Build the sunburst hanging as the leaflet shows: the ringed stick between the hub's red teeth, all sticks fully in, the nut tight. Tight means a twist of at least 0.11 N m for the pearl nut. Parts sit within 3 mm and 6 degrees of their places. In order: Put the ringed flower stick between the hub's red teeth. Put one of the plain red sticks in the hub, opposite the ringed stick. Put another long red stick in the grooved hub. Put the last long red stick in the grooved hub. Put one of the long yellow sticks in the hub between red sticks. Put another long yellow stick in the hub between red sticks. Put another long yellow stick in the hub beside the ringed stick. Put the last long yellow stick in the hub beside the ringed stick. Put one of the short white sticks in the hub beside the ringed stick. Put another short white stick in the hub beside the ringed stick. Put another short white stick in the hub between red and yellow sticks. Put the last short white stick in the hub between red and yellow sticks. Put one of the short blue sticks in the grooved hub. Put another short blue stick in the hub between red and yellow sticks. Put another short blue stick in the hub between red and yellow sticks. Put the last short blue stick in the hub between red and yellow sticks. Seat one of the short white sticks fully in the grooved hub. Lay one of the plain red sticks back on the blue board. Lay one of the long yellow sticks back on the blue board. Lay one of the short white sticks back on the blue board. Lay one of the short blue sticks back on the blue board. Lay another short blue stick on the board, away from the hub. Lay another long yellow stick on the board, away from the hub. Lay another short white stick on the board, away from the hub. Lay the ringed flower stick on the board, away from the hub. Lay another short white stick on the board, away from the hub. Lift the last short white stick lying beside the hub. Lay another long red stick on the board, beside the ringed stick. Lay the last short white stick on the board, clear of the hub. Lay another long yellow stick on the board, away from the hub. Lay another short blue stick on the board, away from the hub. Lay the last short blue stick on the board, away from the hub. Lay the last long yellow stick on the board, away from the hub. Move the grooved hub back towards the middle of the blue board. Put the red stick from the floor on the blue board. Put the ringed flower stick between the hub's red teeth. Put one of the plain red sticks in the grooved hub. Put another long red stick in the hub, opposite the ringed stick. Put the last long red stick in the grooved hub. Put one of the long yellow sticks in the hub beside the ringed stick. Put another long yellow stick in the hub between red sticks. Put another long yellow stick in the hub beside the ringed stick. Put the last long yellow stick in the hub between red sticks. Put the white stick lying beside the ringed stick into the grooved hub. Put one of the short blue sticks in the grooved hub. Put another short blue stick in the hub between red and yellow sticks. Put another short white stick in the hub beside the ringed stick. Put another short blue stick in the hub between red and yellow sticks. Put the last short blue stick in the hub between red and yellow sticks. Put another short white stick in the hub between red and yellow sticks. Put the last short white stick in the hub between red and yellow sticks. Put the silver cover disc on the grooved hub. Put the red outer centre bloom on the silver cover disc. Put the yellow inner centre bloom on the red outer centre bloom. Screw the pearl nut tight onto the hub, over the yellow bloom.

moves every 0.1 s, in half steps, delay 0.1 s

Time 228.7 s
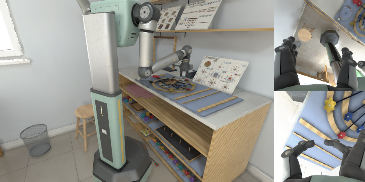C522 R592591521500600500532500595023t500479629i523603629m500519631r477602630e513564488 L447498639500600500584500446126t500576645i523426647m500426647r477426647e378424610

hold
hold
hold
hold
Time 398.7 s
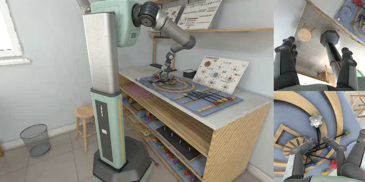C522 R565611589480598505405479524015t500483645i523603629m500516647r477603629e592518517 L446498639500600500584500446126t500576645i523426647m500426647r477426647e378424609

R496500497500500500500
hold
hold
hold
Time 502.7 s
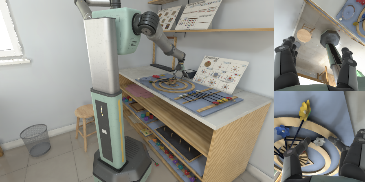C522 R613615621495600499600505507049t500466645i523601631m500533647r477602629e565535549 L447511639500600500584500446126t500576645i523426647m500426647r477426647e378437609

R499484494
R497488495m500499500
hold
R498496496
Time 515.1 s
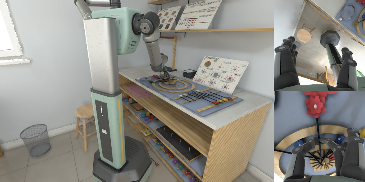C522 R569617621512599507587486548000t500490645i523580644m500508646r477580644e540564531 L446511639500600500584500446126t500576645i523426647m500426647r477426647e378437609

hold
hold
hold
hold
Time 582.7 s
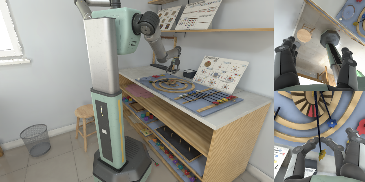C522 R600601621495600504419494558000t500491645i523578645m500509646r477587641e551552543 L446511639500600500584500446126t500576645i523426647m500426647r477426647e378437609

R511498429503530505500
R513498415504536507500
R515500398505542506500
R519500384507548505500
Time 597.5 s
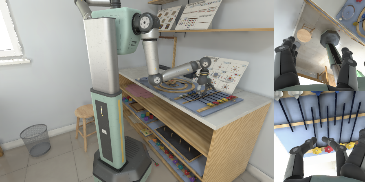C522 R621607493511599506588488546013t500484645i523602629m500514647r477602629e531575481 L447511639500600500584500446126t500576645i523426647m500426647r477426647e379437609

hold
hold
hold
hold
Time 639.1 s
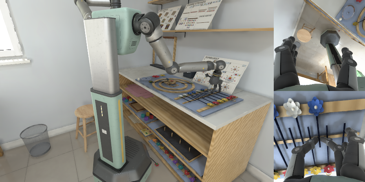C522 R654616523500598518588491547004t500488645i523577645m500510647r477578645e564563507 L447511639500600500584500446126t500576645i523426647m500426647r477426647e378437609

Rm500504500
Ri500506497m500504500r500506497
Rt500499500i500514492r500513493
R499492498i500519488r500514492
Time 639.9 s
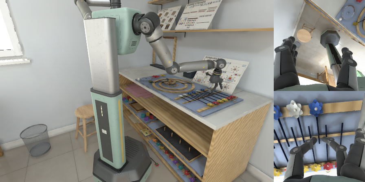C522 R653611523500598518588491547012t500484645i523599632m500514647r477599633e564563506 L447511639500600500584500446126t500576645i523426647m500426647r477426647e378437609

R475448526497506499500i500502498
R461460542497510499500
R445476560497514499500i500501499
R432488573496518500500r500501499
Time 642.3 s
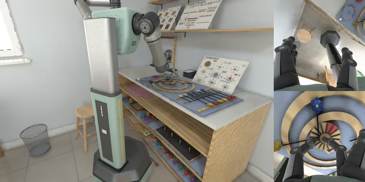C522 R580610605505600499599495485012t500484645i523602629m500514647r477601631e546565525 L446511639500600500584500446126t500576645i523426647m500426647r477426647e378437609

R501498497
hold
hold
hold
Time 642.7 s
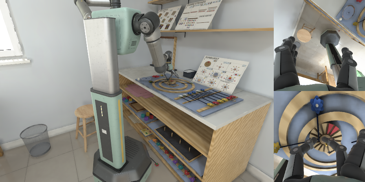C522 R580610605505600499599495485012t500484645i523602629m500514647r477601631e546565525 L446511639500600500584500446126t500576645i523426647m500426647r477426647e378437609

R503498496
hold
hold
hold
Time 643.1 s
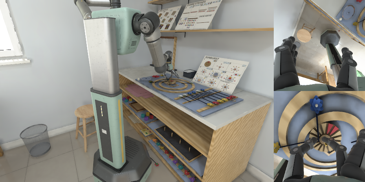C522 R581610605505600499599495485012t500484645i523602629m500514647r477601631e546565525 L446511639500600500584500446126t500576645i523426647m500426647r477426647e378437609

hold
hold
hold
hold
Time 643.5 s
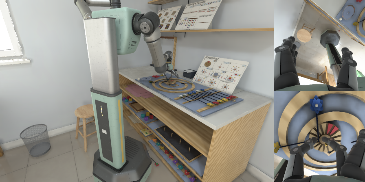C522 R581610605505600499599495485012t500484645i523602629m500514647r477601631e546565525 L446511639500600500584500446126t500576645i523426647m500426647r477426647e378437609

hold
hold
hold
hold
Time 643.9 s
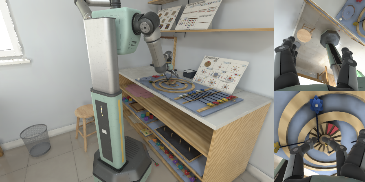C522 R581610605505600499599495485012t500484645i523602629m500514647r477601631e546565525 L446511639500600500584500446126t500576645i523426647m500426647r477426647e378437609

hold
hold
hold
hold
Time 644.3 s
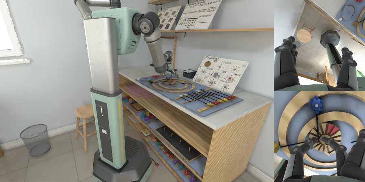C522 R581610605505600499599495485012t500484645i523602629m500514647r477601631e546565525 L446511639500600500584500446126t500576645i523426647m500426647r477426647e378437609

hold
hold
hold
hold
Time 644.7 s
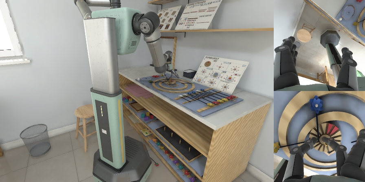C522 R581610605505600499599495485012t500484645i523602629m500514647r477601631e546565525 L446511639500600500584500446126t500576645i523426647m500426647r477426647e378437609

R498508501494504501500
R496516505489506501500
R497518504
R498518501498500501500
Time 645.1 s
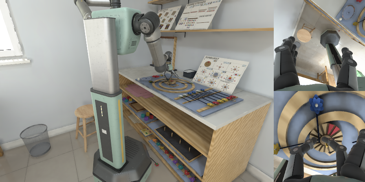C522 R580613605505600494598494483012t500484645i523602629m500514647r477601631e546563528 L446511639500600500584500446126t500576645i523426647m500426647r477426647e378437609

R498514496
R501508497
R501504497
hold
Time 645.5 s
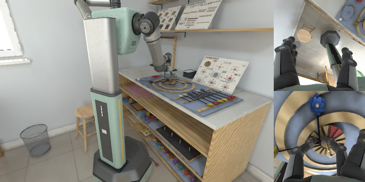C522 R580616606504600494598495483012t500484645i523602629m500514647r477601631e545564528 L446511639500600500584500446126t500576645i523426647m500426647r477426647e378437609

R501500497
hold
hold
hold
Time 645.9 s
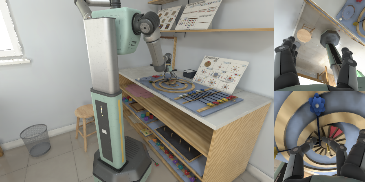C522 R580616606504600494598495483012t500484645i523602629m500514646r477601631e545564528 L446511639500600500584500446126t500576645i523426647m500426647r477426647e378437609

hold
Rt500501500m500499500r500502498
Rt500505500m500496500
hold
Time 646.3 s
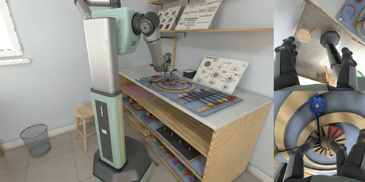C522 R580616606504600494598495483012t500485645i523602629m500514646r477601631e545564528 L446511639500600500584500446126t500576645i523426647m500426647r477426647e378437609

Rt500505500m500496500
Rt500505500m500496500
Rt500505500m500496500
Rt500503500m500498500
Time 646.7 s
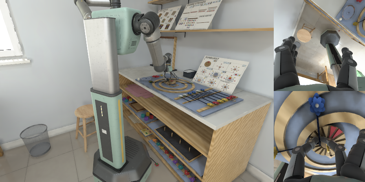C522 R580616606504600494598495483002t500490645i523602629m500510647r477600631e545564528 L446511639500600500584500446126t500576645i523426647m500426647r477426647e378437609

Rt500502499i500499501m500495498r500502498
Rt500505497i500495505m500491496r500498501
Ri500494505m500490496r500495504
Rt500507497i500494505m500490496r500493505
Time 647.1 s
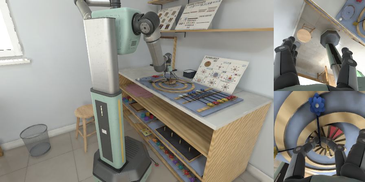C522 R580616606504600494598495483000t500491645i523599632m500509646r477596635e545564528 L446511639500600500584500446126t500576645i523426647m500426647r477426647e378437609

Ri500494505r500495504
Ri500494505r500497502
Ri500493505r500499500
hold
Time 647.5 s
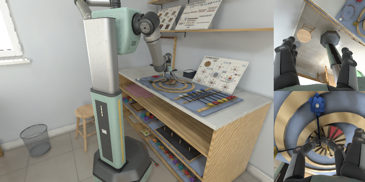C522 R580616606504600494598495483000t500491645i523593637m500509646r477590640e545564528 L446511639500600500584500446126t500576645i523426647m500426647r477426647e378437609

Rr500497502
Ri500496502r500494504
hold
Ri500496503r500497501
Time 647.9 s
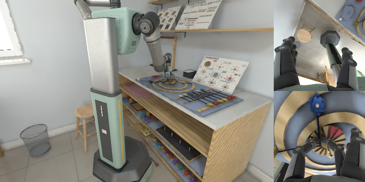C522 R580616606504600494598495483000t500491645i523586641m500509646r477585643e545564528 L446511639500600500584500446126t500576645i523426647m500426647r477426647e378437609

Ri500495503
Ri500496502r500500499
Ri500501499r500497501
Ri500501499r500495502
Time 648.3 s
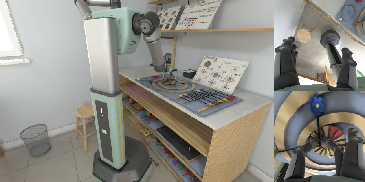C522 R580616606504600494598495483000t500491645i523582644m500509646r477583642e545564528 L446511639500600500584500446126t500576645i523426647m500426647r477426647e378437609

Ri500499500r500495503
hold
Ri500497501r500498501
Ri500496502
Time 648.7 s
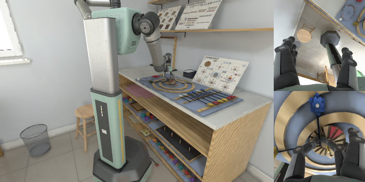C522 R580616606504600494598495483000t500491645i523581644m500509646r477579645e545564528 L446511639500600500584500446126t500576645i523426647m500426647r477426647e378437609

hold
hold
hold
R500496496506500499500
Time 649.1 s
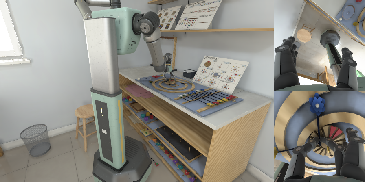C522 R580616606504600494598495483000t500491645i523578645m500509646r477578645e545564528 L446511639500600500584500446126t500576645i523426647m500426647r477426647e378437609

R500492496513500498500
R500486496516500496500
R500480496516500496500
R502468495514500497500
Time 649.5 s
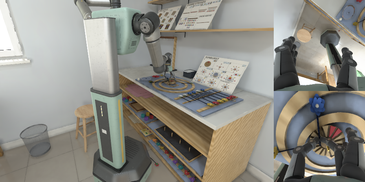C522 R580614605506600503598495483000t500491645i523578645m500509646r477578645e543567523 L446511639500600500584500446126t500576645i523426647m500426647r477426647e378437609

R502456495511500499500
R501450497
R501450497
R507462492500498500500
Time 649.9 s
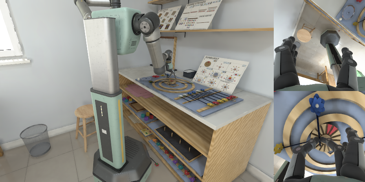C522 R580604605507599509598495483000t500491645i523578645m500509646r477578645e546567521 L446511639500600500584500446126t500576645i523426647m500426647r477426647e378437609

R513478486500496500500
R527490475498494501500
R539496462498492501500
R555498449497488499500
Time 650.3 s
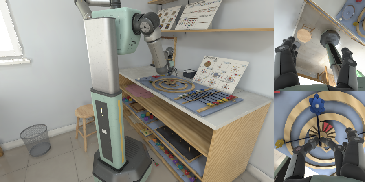C522 R584600601507599509599495486000t500491645i523578645m500509646r477578645e549567518 L446511639500600500584500446126t500576645i523426647m500426647r477426647e378437609

R566500437497484499500
R577500427497482499500
R587500420497480499500e519502470
R590498418496480497500
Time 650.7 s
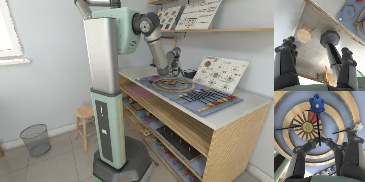C522 R600600587506600508600494499000t500491645i523578645m500509646r477578645e552568511 L446511639500600500584500446126t500576645i523426647m500426647r477426647e378437609

R589500419496480497500
R589500419496480497500
R588500417496480497500
R588498417496480497500
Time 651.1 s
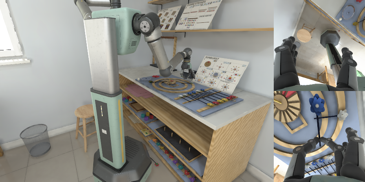C522 R620600570506600506599493514000t500491645i523578645m500509646r477578645e555567507 L447511639500600500584500446126t500576645i523426647m500426647r477426647e378437609

R587498420496480497500
R589498419496478497500
R589500419498478496500
R589498419497480495500
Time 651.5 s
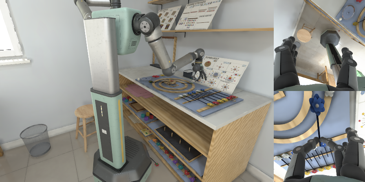C522 R639600552507600505595492531000t500491645i523578645m500509646r477578645e561565506 L447511639500600500584500446126t500576645i523426647m500426647r477426647e378437609

R583500421497482495500
R574510430498482496500
R565524438499484498500
R551536451499488498500
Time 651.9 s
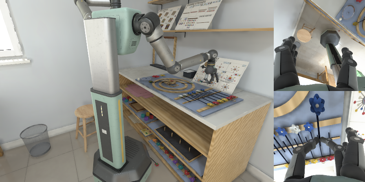C522 R659603534508600505589491545000t500491645i523578645m500509646r477578645e569560506 L447511639500600500584500446126t500576645i523426647m500426647r477426647e378437609

R537540463498492496500
R521534476
R511522486501498497500
hold
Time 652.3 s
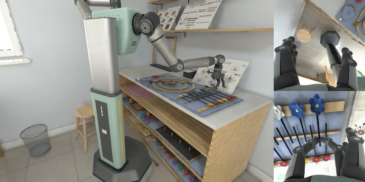C522 R665611529509600505587490549000t500491645i523578645m500509646r477578645e572558506 L447511639500600500584500446126t500576645i523426647m500426647r477426647e378437609

R497502499
hold
hold
hold
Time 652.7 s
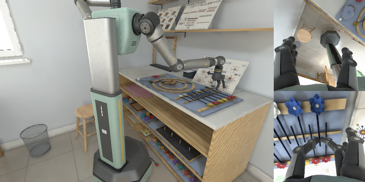C522 R665612529509599505587489549000t500491645i523578645m500509646r477578645e571558506 L447511639500600500584500446126t500576645i523426647m500426647r477426647e378437609

hold
hold
R497496499
hold
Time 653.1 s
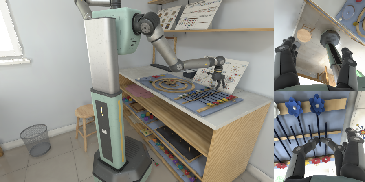C522 R665612529509599505587489549000t500491645i523578645m500509646r477578645e571558506 L447511639500600500584500446126t500576645i523426647m500426647r477426647e378437609

hold
hold
hold
hold
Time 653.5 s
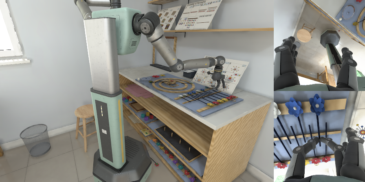C522 R665611529509599505587489549000t500491645i523578645m500509646r477578645e571558506 L447511639500600500584500446126t500576645i523426647m500426647r477426647e378437609

hold
hold
hold
hold
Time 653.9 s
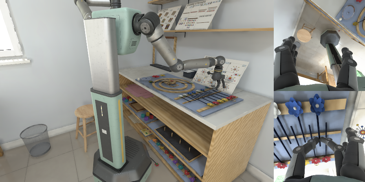C522 R665611529509599505587489549000t500491645i523578645m500509646r477578645e571558506 L447511639500600500584500446126t500576645i523426647m500426647r477426647e378437609

hold
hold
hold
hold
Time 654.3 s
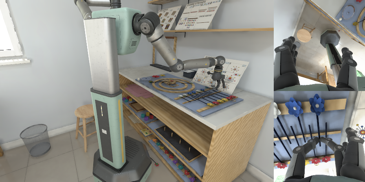C522 R665611529509599505587489549000t500491645i523578645m500509646r477578645e571558506 L447511639500600500584500446126t500576645i523426647m500426647r477426647e378437609

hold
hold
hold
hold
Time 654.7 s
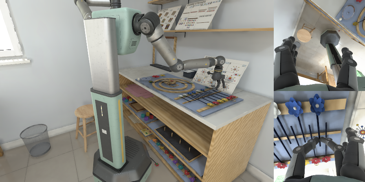C522 R665611529509599505587489549000t500491645i523578645m500509646r477578645e571558506 L447511639500600500584500446126t500576645i523426647m500426647r477426647e378437609

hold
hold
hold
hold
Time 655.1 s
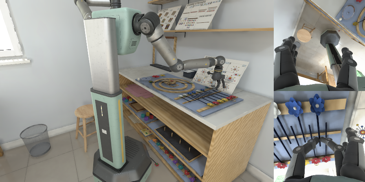C522 R665611529509599505587489549000t500491645i523578645m500509646r477578645e571558506 L447511639500600500584500446126t500576645i523426647m500426647r477426647e378437609

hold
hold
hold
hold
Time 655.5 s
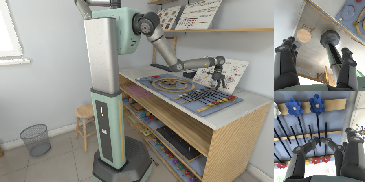C522 R665611529509599505587489549000t500491645i523578645m500509646r477578645e571558506 L447511639500600500584500446126t500576645i523426647m500426647r477426647e378437609

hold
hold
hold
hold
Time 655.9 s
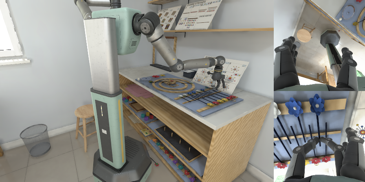C522 R665611529509599505587489549000t500491645i523578645m500509646r477578645e571558506 L447511639500600500584500446126t500576645i523426647m500426647r477426647e378437609

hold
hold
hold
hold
